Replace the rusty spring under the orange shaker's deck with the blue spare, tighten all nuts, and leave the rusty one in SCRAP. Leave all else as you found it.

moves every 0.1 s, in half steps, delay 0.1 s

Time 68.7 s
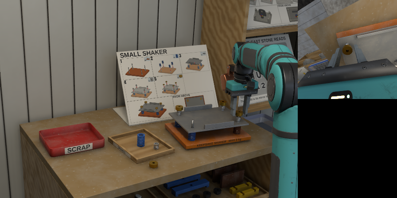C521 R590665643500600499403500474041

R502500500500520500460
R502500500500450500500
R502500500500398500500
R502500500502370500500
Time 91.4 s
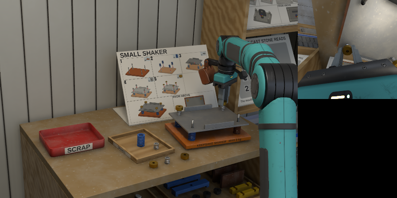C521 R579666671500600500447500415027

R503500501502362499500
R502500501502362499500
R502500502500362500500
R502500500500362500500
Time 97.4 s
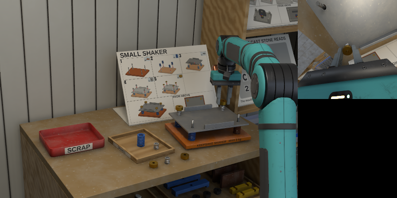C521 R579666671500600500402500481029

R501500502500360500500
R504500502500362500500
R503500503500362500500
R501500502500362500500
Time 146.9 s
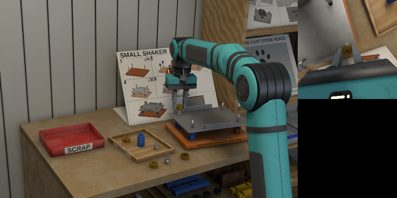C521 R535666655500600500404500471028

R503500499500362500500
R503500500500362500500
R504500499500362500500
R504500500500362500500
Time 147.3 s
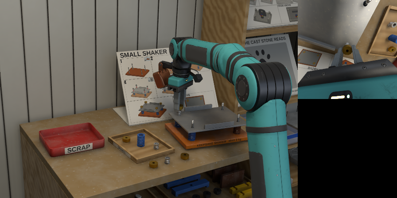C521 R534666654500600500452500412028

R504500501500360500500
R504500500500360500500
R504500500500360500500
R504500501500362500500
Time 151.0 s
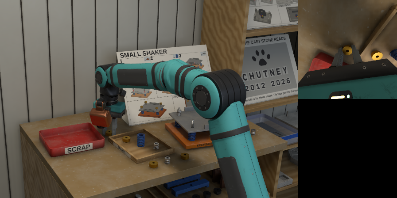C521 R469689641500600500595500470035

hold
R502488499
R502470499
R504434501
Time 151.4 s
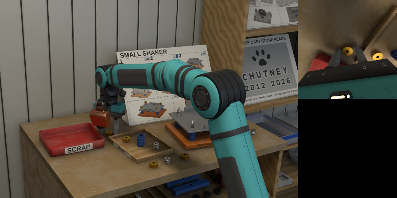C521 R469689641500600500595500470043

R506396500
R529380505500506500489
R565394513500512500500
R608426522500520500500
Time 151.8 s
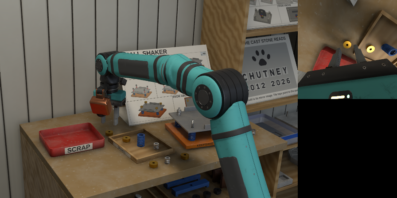C521 R470675641500600500595500469032

R641456529500524500500
R662472533500528500500
R670480537500530500500
R672482536500532500500
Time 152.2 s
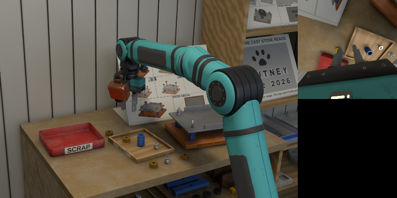C521 R490665645500600500590500457032

R671482536500532500500
R665484532500530500500
R652490531500526500500
R621500523500520497500
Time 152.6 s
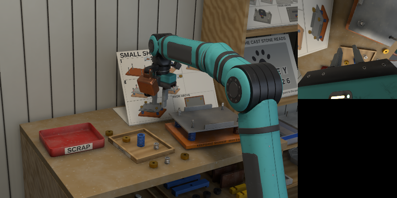C521 R519662651499600500581501441032

R576514516500514497500
R536518509
hold
hold
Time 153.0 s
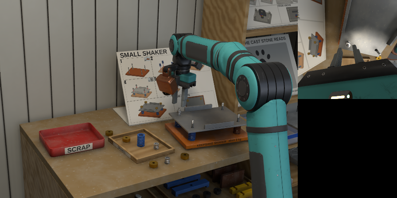C521 R534662654500600500575500434032

hold
hold
R501512499
R501524499
R501538499
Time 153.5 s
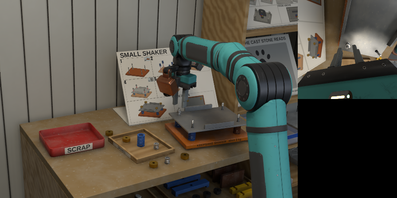C521 R535663655500600500575500433032

R503542500
R503538500
R503528500
R503514500
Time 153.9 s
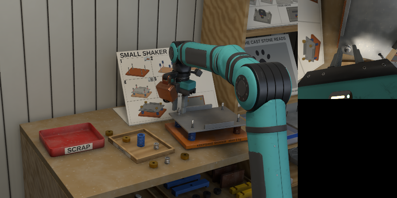C521 R535670654500600500575500434032

R503506500501500501468
hold
hold
hold
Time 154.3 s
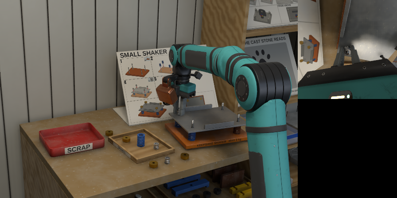C521 R535672654500600501575500434018

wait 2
R503484500
R503466500
R503440500
R501424499
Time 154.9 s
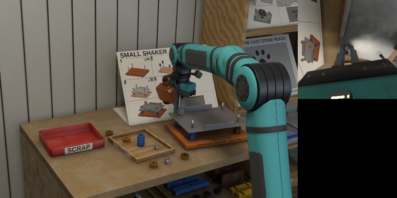C521 R535670654500600500575500434018

R496416496500502500500
R484424488500508500500
R452468470500518500500
R421518453499530501500
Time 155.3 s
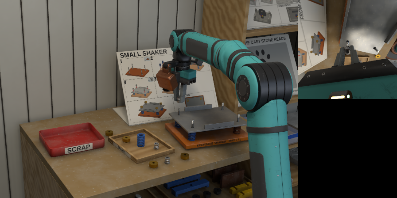C521 R534657654500600501574500433018

R396560439499538501500
R388580433499542501500
R383586431500542500500
R386588432499542502500
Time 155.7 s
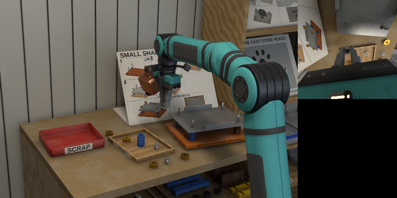C521 R518663645500600500559500419018

R400590441499536502500
R425590454499528502500
R456584472499516502500
R481572488
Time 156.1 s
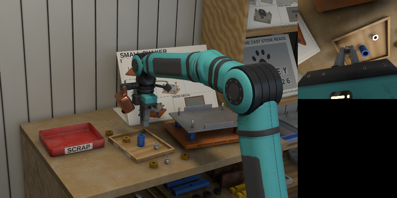C521 R500678634501600500540500408018

R497548497
R504526501
R504510501
hold
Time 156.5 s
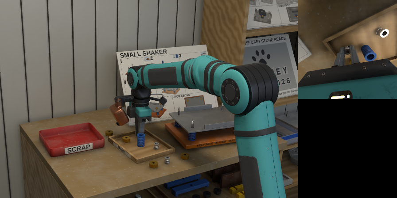C521 R497688633500600500537500407018

hold
E492499
E469497
E434494
E400491
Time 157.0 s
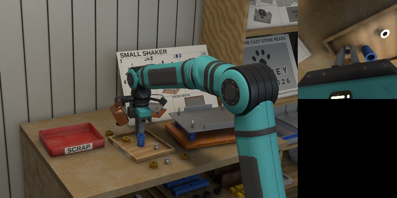C521 R498688633500600500537500407018

E375489
E368489
E379490
E408492
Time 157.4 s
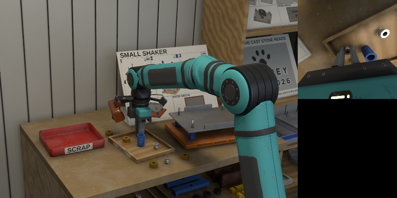C521 R498688633500600500537500407018

hold
hold
hold
hold
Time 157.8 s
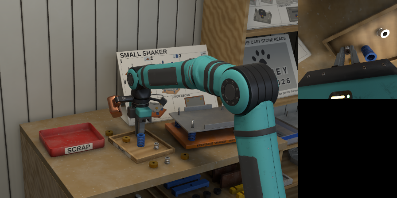C521 R498688633500600500537500407018

hold
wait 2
R503502499500500500515
hold
hold
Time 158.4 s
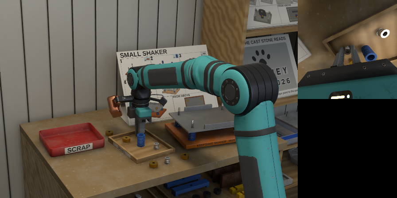C521 R498688633500600500537500407031

hold
R504492501
R504476501
R510456502506502500500
R526432500522506498500
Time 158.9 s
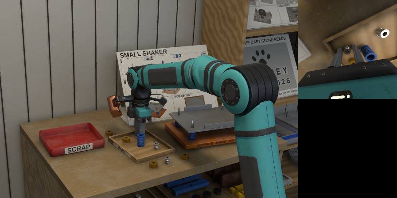C521 R498687633500600500537500407033

R549416500543512496500
R574406498564516491500
R594410494577518487514
R603418484585518485500
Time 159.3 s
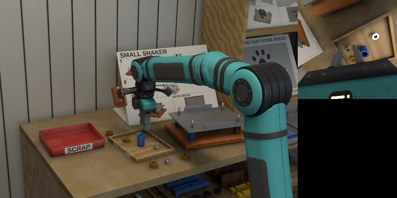C521 R504675633503598519532517407033

R604430463584518486500
R603450434580522489500
R604466412576524492500
R604484403575522495500
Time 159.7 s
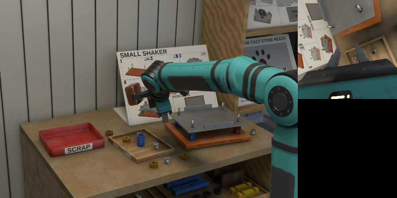C521 R521662628515578561525557421047

R601496417570514500500
R591514451562502506500
R580528485554492512500
R570538506549486517500
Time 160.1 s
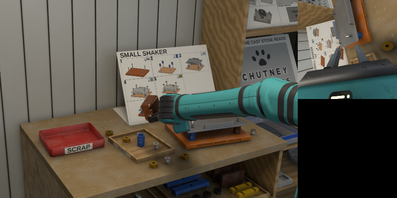C521 R538660614523547585519584449047

R570532517547484518500
R571520524546486521500
R575512529546488523500
R569512529542492524500
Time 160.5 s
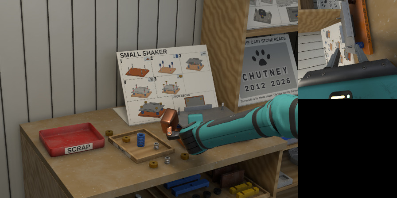C521 R550666616512523597513596476047

R558518527536494520500
R540522520527496514500
R521526512
R510520503506500504500
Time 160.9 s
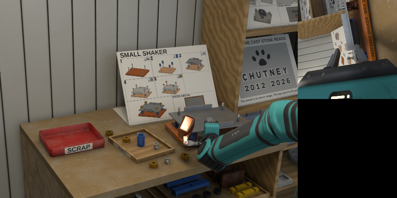C521 R560669620506503600501600497047

hold
hold
hold
hold
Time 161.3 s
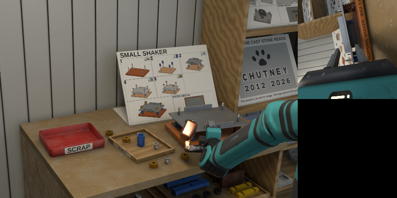C521 R561671621506500600500600500047

R502500508
R503500518
R504500534
R505502548
R506502560
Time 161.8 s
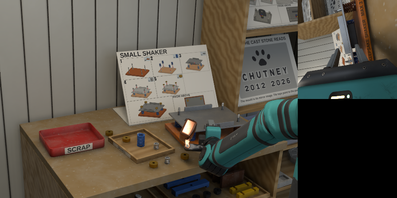C521 R561671623506500600500600500047

R506500564
R507500554
R506500538
hold
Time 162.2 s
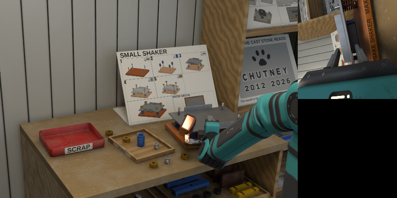C521 R561671633506500600500600500047

R504500508500500500460
R502500502500500500460
R502500500500500500460
R502500500500500500476
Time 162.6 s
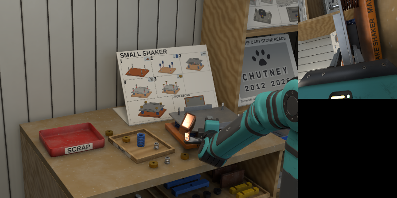C521 R561671636506500600500600500024

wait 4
R504496500
R504490500
R504478500
R504464500
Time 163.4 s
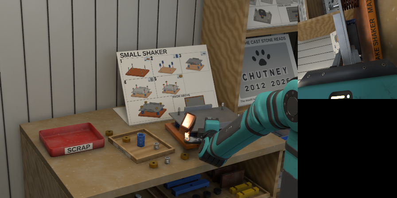C521 R561671636506501600500600499024

R504450500
R502440500
R500428498
R496422496510500501500
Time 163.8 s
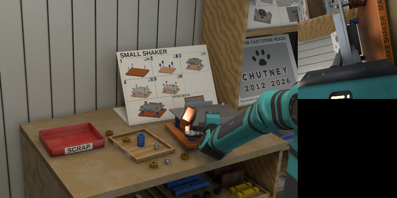C521 R561665635506504600500600496024

R485422489512498499500
R469426480512496499500
R448440461510494499500
R429456444506492500500
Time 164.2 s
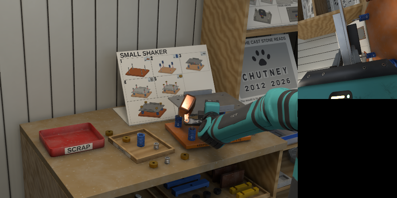C521 R559653634505501600500600499024

R419478426506488500500
R411498415506486500500
R408512408508484500500
R406518406506486500500
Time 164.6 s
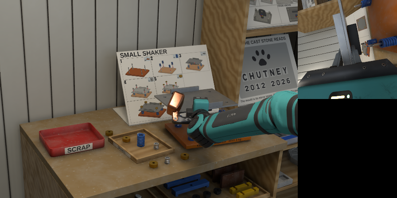C521 R545648623499501600500600499024

R406520406506486500500
R406520406506486500500
R408520404506484500500
R407520404506484500500
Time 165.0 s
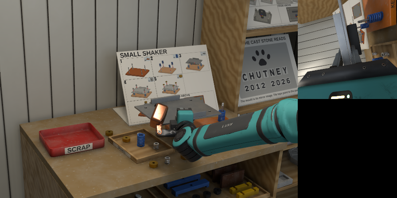C521 R529652607492501600500600499024

R407518404506484501500
R405520405508486501500
R405520405508486501500
R405520405506486501500
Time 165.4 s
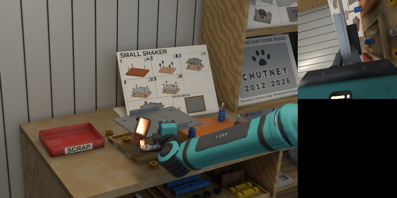C521 R513656590483501599501600499024

R406520405506484501500
R405520405506484501500
R405520404508486502500
R404522405506486501500
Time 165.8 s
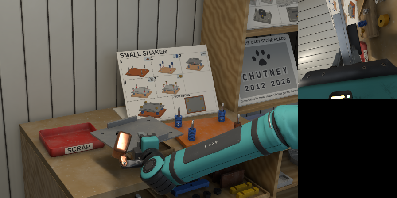C521 R497660574475501597501600499024

R407522408506486502500
R415524413506486502500
R431532428508490502500
R445540443508492503500
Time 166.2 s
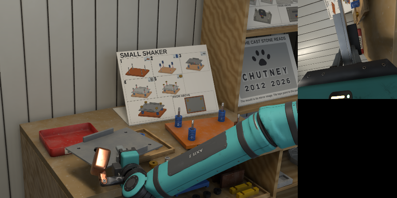C521 R481665558468502595501600499024

R465548467
R483550483506496502500
R498542495
R503534499
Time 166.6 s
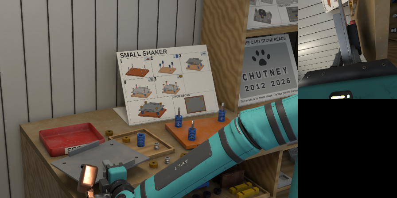C521 R473673550464501593501600499024

R502520501
R502514501
R502506501
R502502501
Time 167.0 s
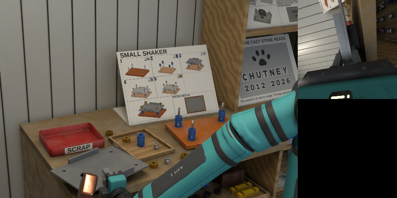C521 R473679550464501593501600499024

hold
hold
hold
R502500501500500500522
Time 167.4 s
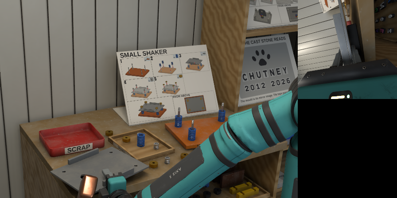C521 R473680550464500593500600500024

hold
hold
hold
R508500490
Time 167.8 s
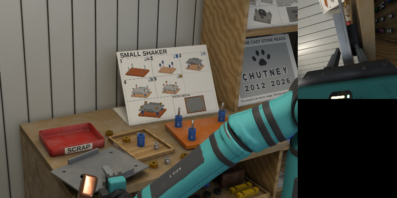C521 R473680550464500593500600500046

R514500475
R522500453
R527500435
R529500430
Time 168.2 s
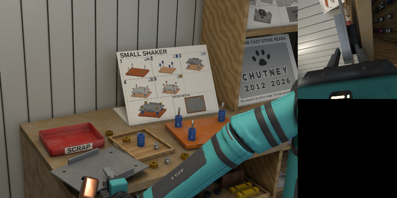C521 R474680547464500593500600500046

R526500439
R530494467493500497500
R540486501478500491500
R558474533459502484500
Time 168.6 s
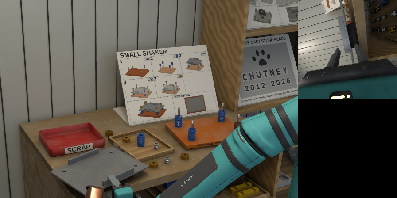C521 R479680536464501593501600499046

R574466558444502479500
R580462571434500476497
R577462570436498477500
R571462565440498479500
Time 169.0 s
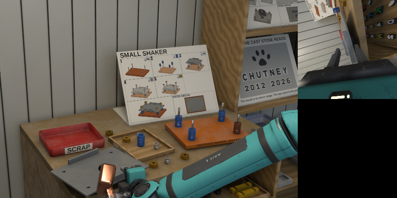C521 R490675544467530589512595472043

R566464559445500481500
R568466560449500482500
R573470564453500483500
R576474567455498484500
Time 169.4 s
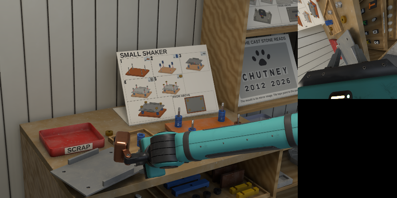C521 R501669555472562574522579443043

R582480574460498486500
R587488583468498487500
R595494591474500488500
R599496596478500491500
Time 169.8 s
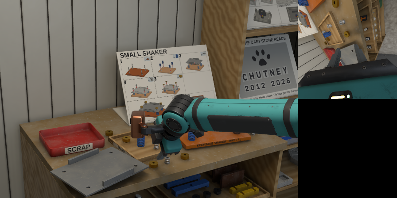C521 R514665567477579556529561426043

R603496600478502490500
R608496607476500489500
R615496612475500487500
R620496617472500488500
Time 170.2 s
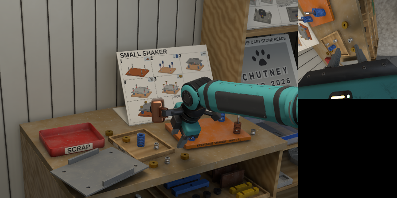C521 R530664584481587545532549419043

R621496617473500488500
R620496618473502488500
R621496617473500486500
R621496617473500486500
